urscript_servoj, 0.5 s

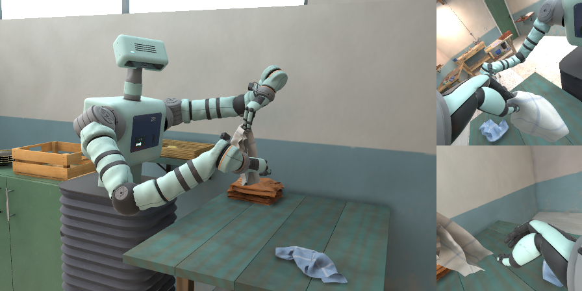R joints 47 32 -13 91 108 -78 56, 547 -67 1043, -31 82 -48, 93 36 0, 24, tips 13 21 105, 18 58 106, 3 57 105. L joints 94 44 -50 77 157 -109 7, 475 46 1163, -25 1 -97, 5 100 0, 0, tips 12 -30 105, 18 -41 105, 3 -39 105. Torso joints 249. Base. Camera 926 -1256 1324, -39 91 -16, 92 40 3
servoj([0.8232, 0.5557, -0.2269, 1.5942, 1.8771, -1.3650, 0.9688]) # right
rq_move(178) # right
set_thumb([0.013, 0.021, 0.105]) # right
set_index([0.018, 0.058, 0.106]) # right
set_middle([0.003, 0.057, 0.105]) # right
servoj([1.6400, 0.7681, -0.8778, 1.3435, 2.7415, -1.9021, 0.1249]) # left
rq_move(255) # left
set_thumb([0.012, -0.030, 0.105]) # left
set_index([0.018, -0.041, 0.105]) # left
set_middle([0.003, -0.039, 0.105]) # left
set_torso([0.249])
set_base([0.000, 0.000, 0.0000])

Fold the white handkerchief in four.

servoj([0.9251, 0.4651, -0.2828, 1.4303, 1.9293, -1.4008, 0.8592]) # right
set_thumb([0.013, 0.021, 0.104]) # right
set_middle([0.003, 0.057, 0.106]) # right
servoj([1.6403, 0.7689, -0.8773, 1.3453, 2.7419, -1.9013, 0.1257]) # left
set_thumb([0.014, -0.043, 0.101]) # left
set_index([0.017, -0.033, 0.101]) # left
set_middle([0.004, -0.035, 0.103]) # left
